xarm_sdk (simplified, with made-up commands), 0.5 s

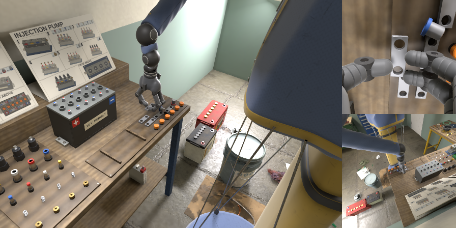R 604 -148 865, 0 0 -100, -99 13 0, 15, tips 0 -20 159, 15 17 160, -15 17 160. Base. Camera 167 704 1565, 28 -74 -61, -91 -41 9
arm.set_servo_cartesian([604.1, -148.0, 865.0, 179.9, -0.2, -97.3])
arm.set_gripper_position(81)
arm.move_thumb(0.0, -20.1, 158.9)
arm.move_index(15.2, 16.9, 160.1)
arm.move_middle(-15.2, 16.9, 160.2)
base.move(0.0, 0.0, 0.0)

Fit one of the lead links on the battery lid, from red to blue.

arm.set_servo_cartesian([651.6, -64.3, 964.6, 180.5, -0.2, -97.3])
arm.set_gripper_position(0)
arm.move_thumb(0.0, -15.2, 156.5)
arm.move_index(15.2, 13.1, 158.8)
arm.move_middle(-15.2, 13.2, 158.7)
base.move(0.0, -0.1, 0.0)
